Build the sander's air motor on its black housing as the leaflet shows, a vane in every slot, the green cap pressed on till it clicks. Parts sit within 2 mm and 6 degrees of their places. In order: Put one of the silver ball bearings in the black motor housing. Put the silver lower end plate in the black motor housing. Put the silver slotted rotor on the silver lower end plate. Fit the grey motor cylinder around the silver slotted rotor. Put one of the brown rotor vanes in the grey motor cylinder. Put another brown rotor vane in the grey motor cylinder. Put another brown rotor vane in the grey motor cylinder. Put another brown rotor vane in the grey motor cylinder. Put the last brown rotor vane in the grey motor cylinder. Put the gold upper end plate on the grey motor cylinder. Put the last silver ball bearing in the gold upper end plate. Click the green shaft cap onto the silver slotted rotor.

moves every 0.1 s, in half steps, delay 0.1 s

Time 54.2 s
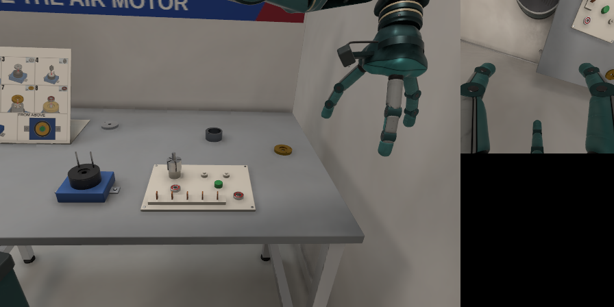C530 R568549372500600500518500598147t500416653i573542653m427542653e508492371

hold
B499500495
B495500482
B490500464
R501498493 B485501449
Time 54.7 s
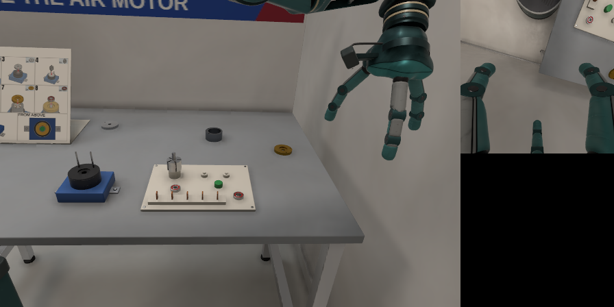C530 R569549367500600500521500598147t500416653i573542653m427542653e508492368

B482501438
R501498490 B480501432
B480501432
B481501437
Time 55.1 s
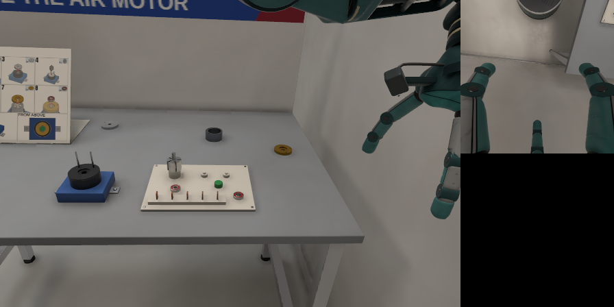C530 R572549327500600500541500591147t500416653i573542653m427542653e513492340

B485501448
R499500504 B489500463
R500500506 B494500481
hold
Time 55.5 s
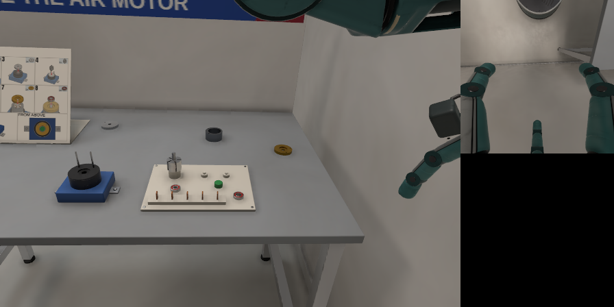C530 R569549305500600500551500586147t500416653i573542653m427542653e513492326

R500500508
hold
hold
hold
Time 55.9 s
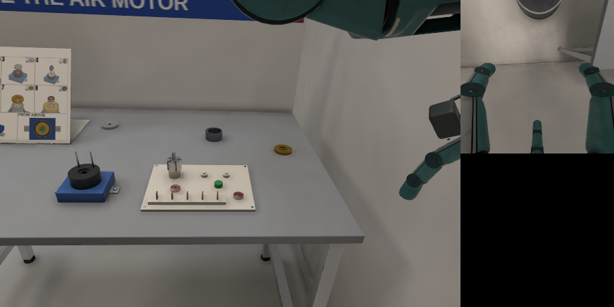C530 R570549306500600500551500586147t500416653i573542653m427542653e512492325

hold
hold
hold
R500500503
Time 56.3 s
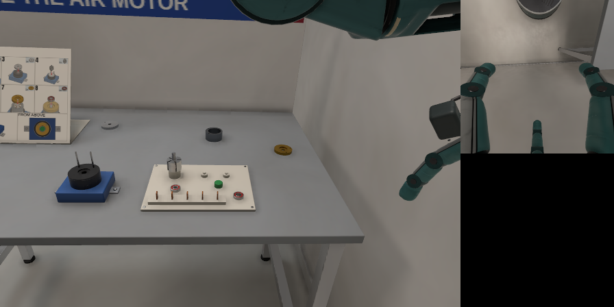C530 R569549306500600500551500586147t500416653i573542653m427542653e512492325

hold
hold
hold
hold
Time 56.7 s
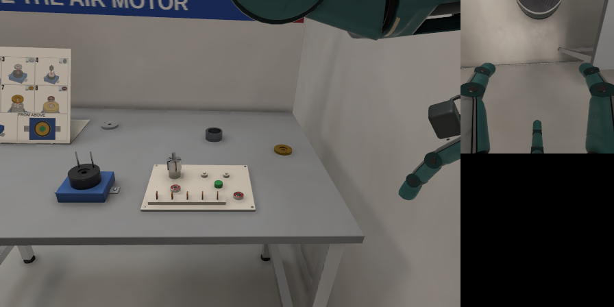C530 R569549306500600500551500586147t500416653i573542653m427542653e512492325

hold
R501498501500496500500
R505496510498480496500t500506500i495497500m505497500
R505496521495462490500t500512500i490494500m510494500
R495502541494448489500t500511500i490494500m510494500
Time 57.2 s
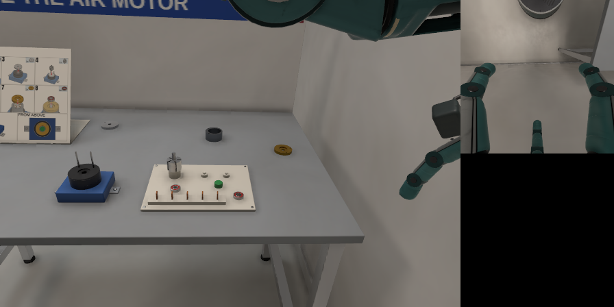C530 R570548307502600499542500591144t500420653i570540653m430540653e510500327

R480506560494442492500t500509500i491495500m509495500
R462514577494442497500t500506500i491495500m509495500
R450520587494444500500t500505500i491495500m509495500
R443524589497448503500t500505500i491495500m509495500
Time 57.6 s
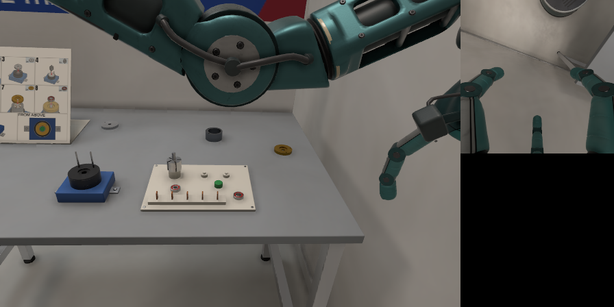C530 R567549318507600497508502600120t500431653i559534653m441534653e502516334

R440526589499452504500t500507500i491495500m509495500
R439528588500456506500t500508500i491495500m509495500
R437528586502456507500t500508500i490494500m510494500
R439530585502458507500t500508500i490494499m510494499
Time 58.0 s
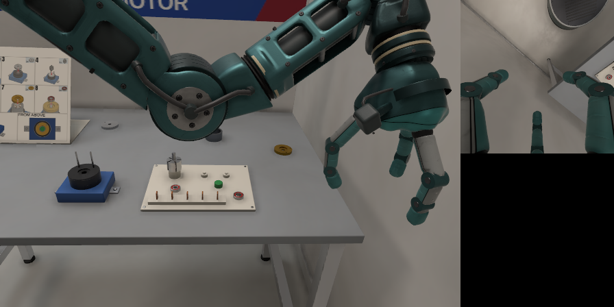C530 R553555339506600498468503595094t500440653i546527653m454527653e487532345

R439530585502458507500t500508500i490494494m510494494
R437532586500456506500t500508500i490494489m510494489
R440532586500454506500t500509499i489494485m511494485
R442534588500452506500t500512493i490494489m510494489
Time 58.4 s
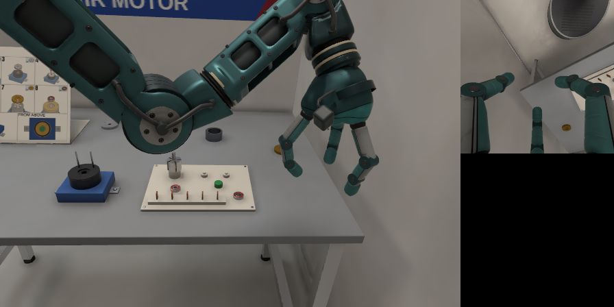C530 R542561355502600499443502582070t500449653i534520647m466520647e478538349

R444534587500452503500t500512489i492495494m508495494
R444534587501450501500t500511487i497498499m503498499
R446534589501448501500t500512490i497498500m503498500
R446536589501446501500t500509494
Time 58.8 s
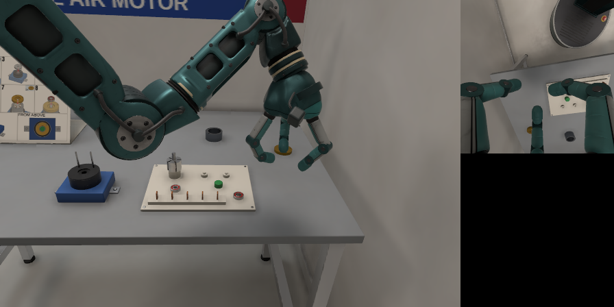C530 R529568374500600499418500557044t500464642i524514636m476514636e467544354

R446538589503446500500t500505499i499499499m501499499
R447540587503444500500t500498503i493496497m507496497
R451542583501444501500t500494502i499500500m501500500
R463538564501454501500t500501499
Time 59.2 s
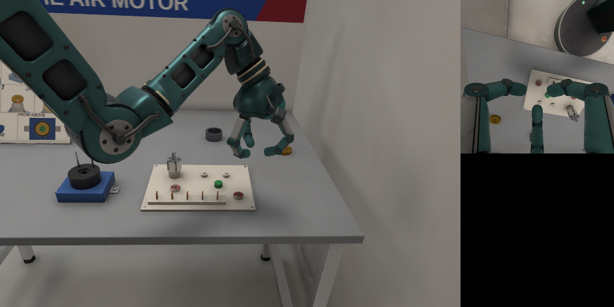C530 R518576393500600499402500520035t500472638i521512636m478512636e457547356

R474532544503466500500t500505497
R487518520501480499500
R495506506
R500500500
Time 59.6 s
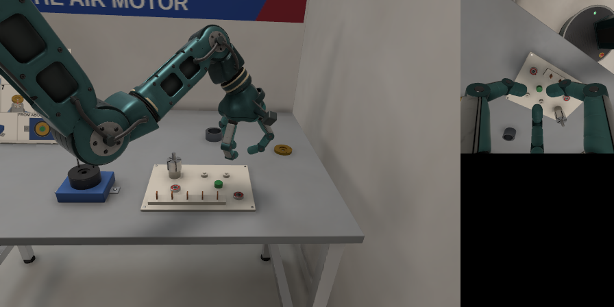C530 R512583403500600499400500494034t500474637i522512636m478512636e453548356

hold
hold
hold
R503534503
R506568505
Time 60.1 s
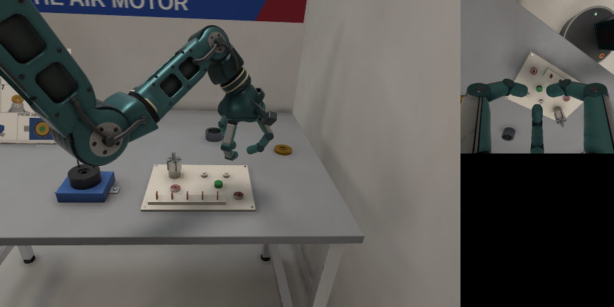C530 R512583403500600500400500493034t500474636i522513636m478513636e453548356

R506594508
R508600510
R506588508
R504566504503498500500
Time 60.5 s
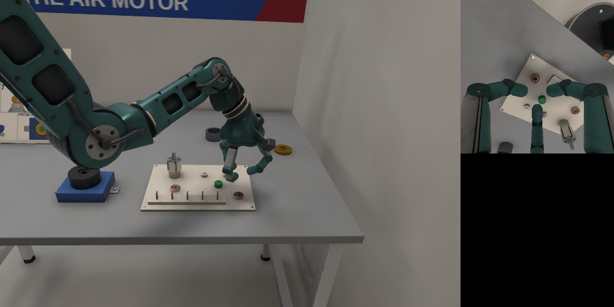C530 R514600405500600499400500493034t500474636i522513636m478513636e452549355

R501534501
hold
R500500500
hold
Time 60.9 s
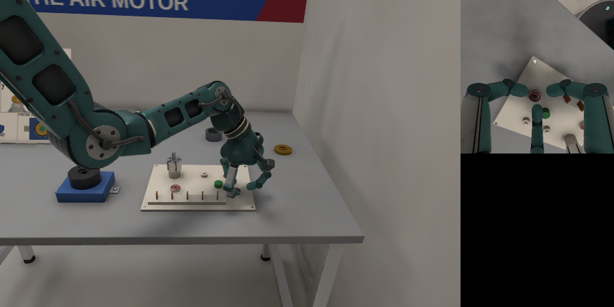C530 R514609405499600500400499492034t500474636i522513636m478513636e452549355

R499498501
R498482509500496500500
R494470516500490500500
R487478535500480500500
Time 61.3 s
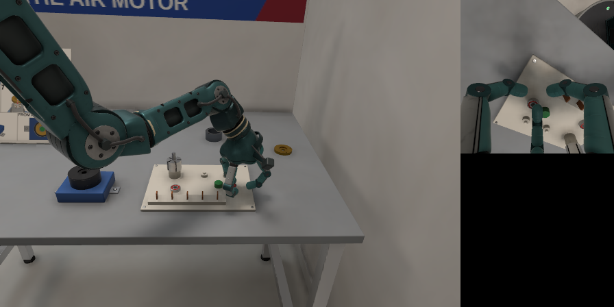C530 R514608406500600500400500491034t500474636i522513636m478513636e452549355

R481496548500472500500
R483516542499476499500
R488526525500484500500
R495520512
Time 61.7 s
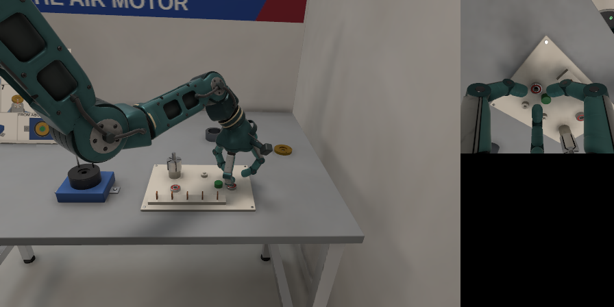C530 R511606414500600500403500475034t500474636i522513636m478513636e452548358

hold
hold
R500500497500500500500
hold
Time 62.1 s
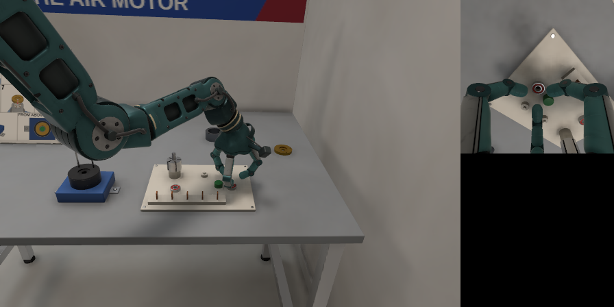C530 R510609415500600500404500472034t500474636i522513636m478513636e452547358

R500506500
R500514500
R500522500
R500526500
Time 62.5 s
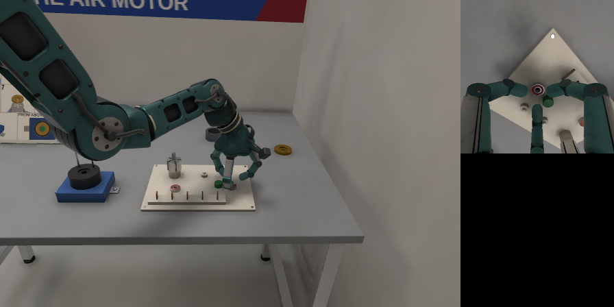C530 R510611415500600500404500472034t500474636i522513636m478513636e453547359

R500520500
R500512500
hold
hold
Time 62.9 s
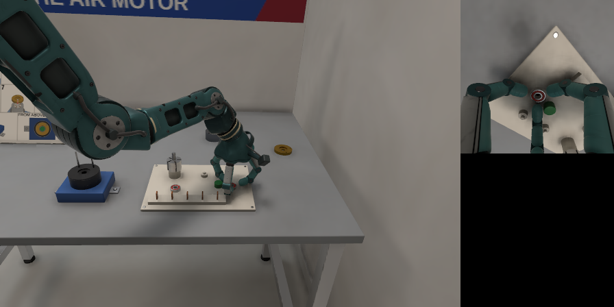C530 R510615415500600500404500472034t500474636i522513636m478513636e453547359

hold
Rt500505500i496498500m504498500
hold
Ri496497500m504497500
Rt500503500i496497500m504497500
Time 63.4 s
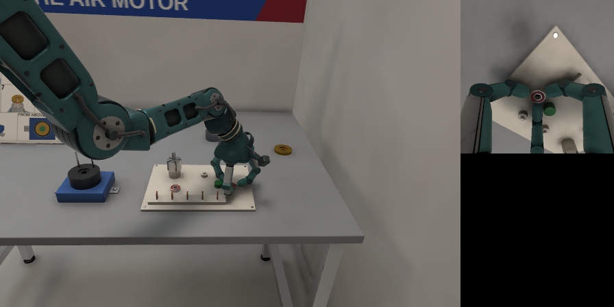C530 R510615415500600500404500472026t500479636i519511636m481511636e453547359

Rt500503500i496498500m504498500
Rt500503500i496497500m504497500
Rt500504500i501500500m499500500
Rt500500499i497498498m503499498
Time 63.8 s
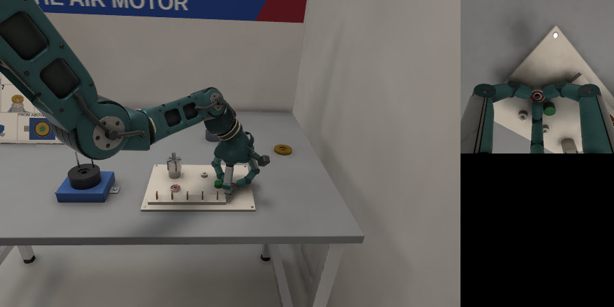C530 R510614415500600500404500472020t500481637i516509637m484509637e453547359

Rt500502498i495497496m505497496
Rt500501498
hold
hold
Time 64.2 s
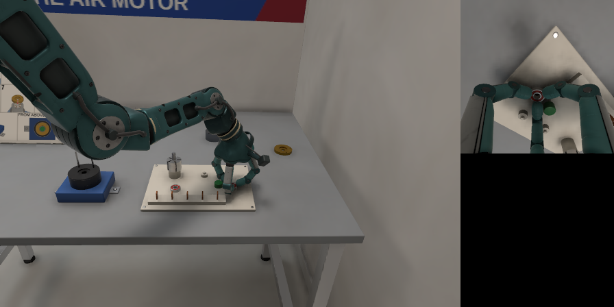C530 R510614415500600500404500472020t500482636i516509636m484509636e453547359

R500480500
R497458500500498500500
R482440499500488500500
R462434497500478500500
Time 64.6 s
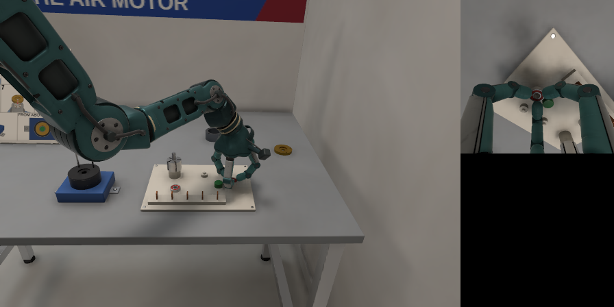C530 R509607415500600500405500469019t500481636i515509636m484509636e451548357

R437440494500470500500
R419450494500464500500
R405460494499462501500
R399464495499464501500
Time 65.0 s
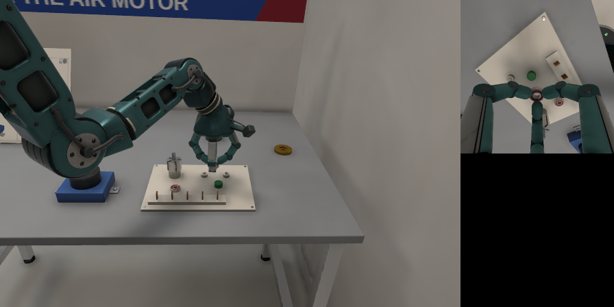C530 R496597414501600500414501450019t500481636i515509636m484509636e445551352

R396468492499464501500
R396470492499464501500
R396472492499464501500
R393474492500464503500
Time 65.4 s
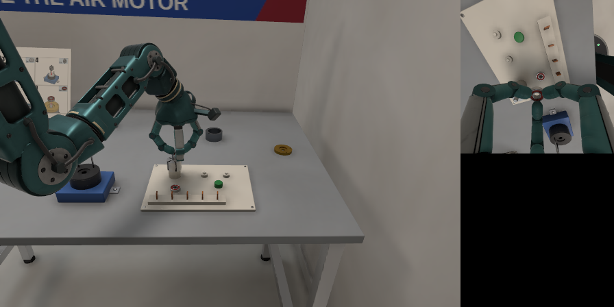C530 R471589412501600500432501427019t500481636i515509636m485509636e435555342

R392476493500464503500
R394478495500464503500
R394482495499464501500
R392484493499464501500
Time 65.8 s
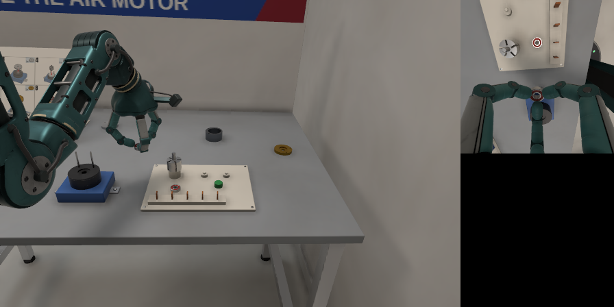C530 R449584411501600500453500412019t500481636i515509636m485509636e431555337

R395488493500464503500
R398492493500462503500
R403502493499462501500
R416516494499466501500
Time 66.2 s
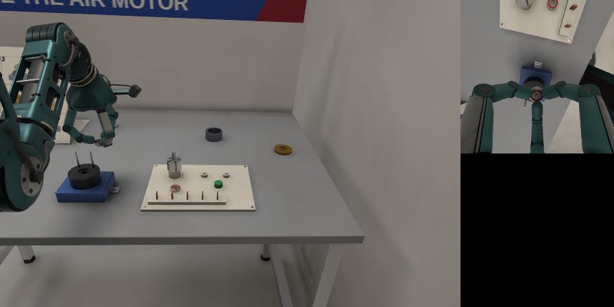C530 R430582410501600500476500403019t500481636i515509636m485509636e430556335

R445550498500476503500
R475578501500488503500
R493578499
R499558499
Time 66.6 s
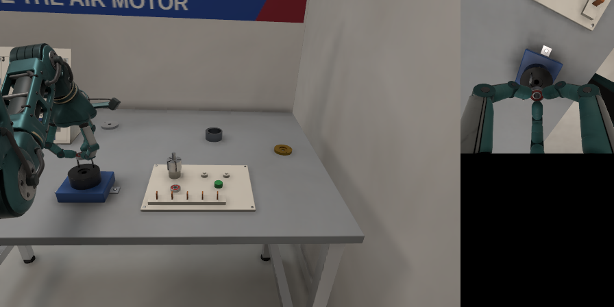C530 R420595409500600499490499400019t500481636i515509636m485509636e430556330

R500532500
hold
hold
hold
R500508500
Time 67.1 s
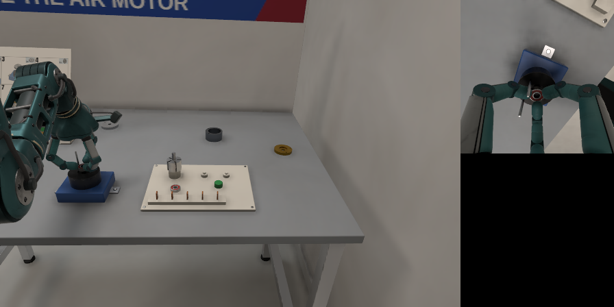C530 R420599409500600500490500401019t500481636i515509636m485509636e430556328

R499514499
R499514499
R500508500
hold
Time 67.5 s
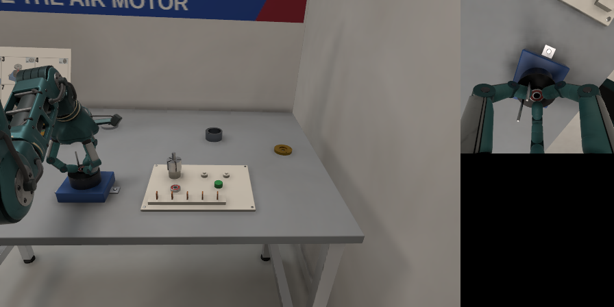C530 R420602409500600500490500400019t500481636i515509636m485509636e430556328

Ri497498498m503498498
R500500500t500501500i499499500m501499500
Rt500499500i501500500m499500500
Rt500498500i501501500m499501500
Rt500497500i502501500m498501500
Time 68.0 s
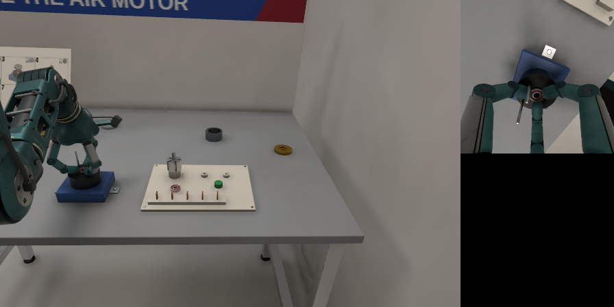C530 R420602409500600500490500401020t500481636i515509636m484509636e430556328

Rt500495500i505503500m495503500
Ri505503500m495503500
hold
hold
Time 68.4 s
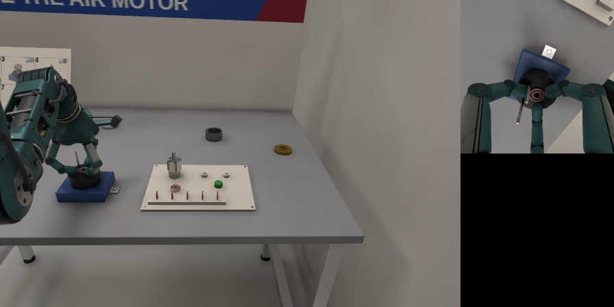C530 R420602409500600500490500401030t500476636i520512636m480512636e430556328

hold
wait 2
R500486500
R500472500
R500464500
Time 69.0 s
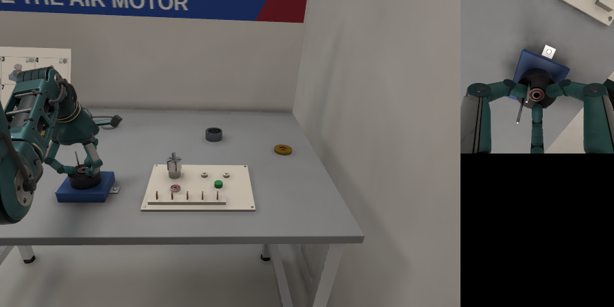C530 R420600409500600500490500401032t500475636i521512636m479512636e430556328

R500466500
R500478500
hold
hold
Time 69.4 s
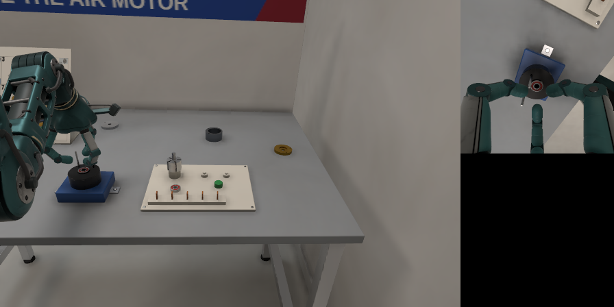C530 R420595409500600500490500401032t500475636i521512636m479512636e430556329

hold
Rt500498503i502501503m498501503
Rt500485512i513507512m487507512
Rt500468517i531518517m469518517
Rt500451513i542524513m458524513
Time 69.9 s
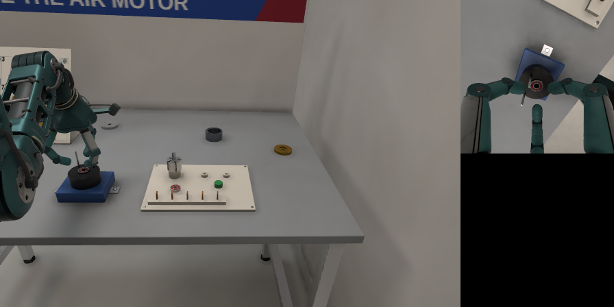C530 R420595409500600500490500401050t500466644i529516644m471517644e430556330

Rt500461505i538522504m463522504
Rt500474499i524514499m477514499
Rt500488498
Rm496502499
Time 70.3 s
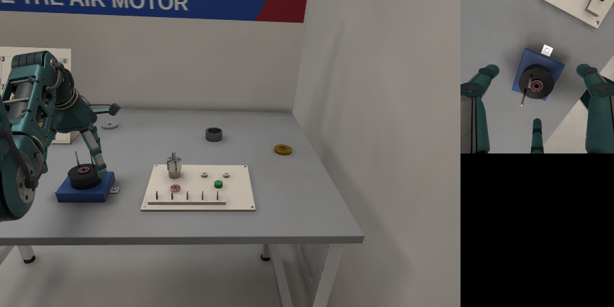C530 R420595409500600500490500401147t500419653i572541653m429541653e430556330

hold
hold
R500482500
R500464500
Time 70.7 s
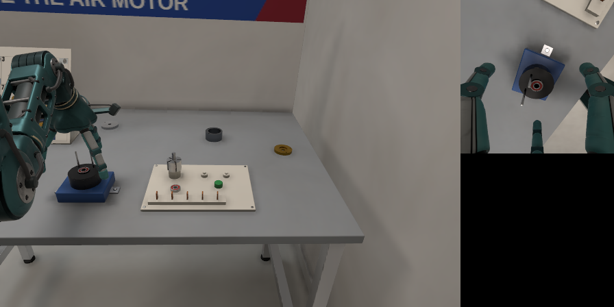C530 R420593409500600500490500401147t500416652i574542653m427542652e430556330

R500454500
R500458500
R500472500
hold
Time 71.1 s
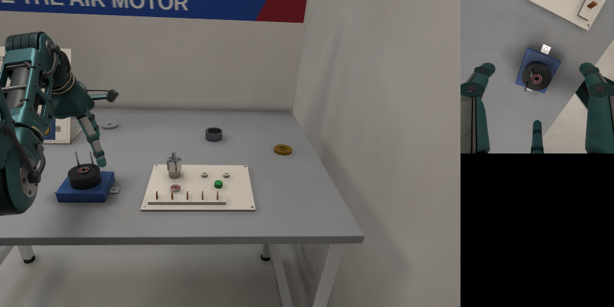C530 R420585409500600500490500401147t500416652i574542653m427542652e429556333

hold
hold
B503500500
B513500500
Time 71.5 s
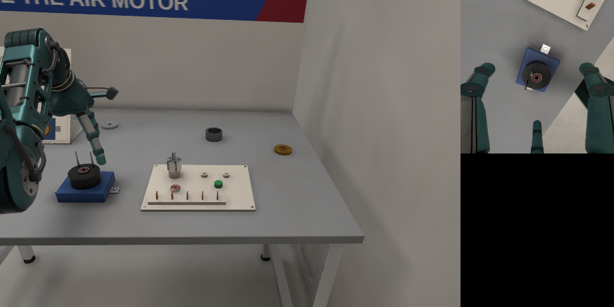C530 R420585409500600500490500401147t500416652i574542653m427542652e429556333

B528500500
B542500502
B552500503
B559500503
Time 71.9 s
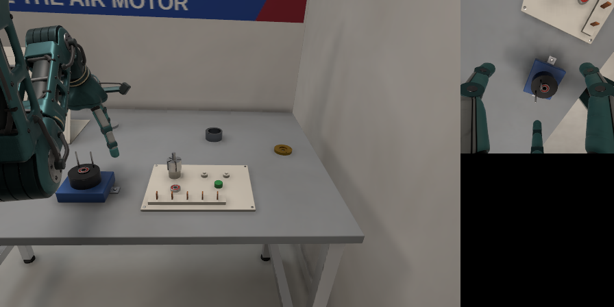C530 R426585420500600500490500401147t500416652i574542653m427542652e435556342

B562500502
B561500502
B556500501
B547500501
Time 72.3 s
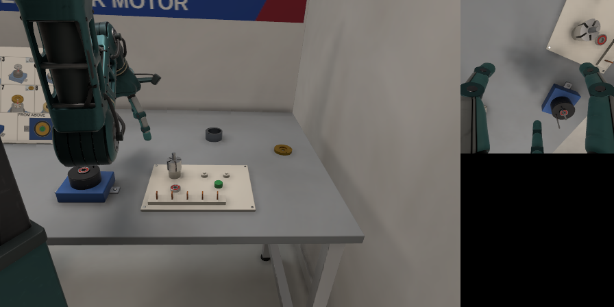C530 R441585445500600500490500400147t500416652i574542653m427542652e450556369

B535500501
B521500500
hold
hold
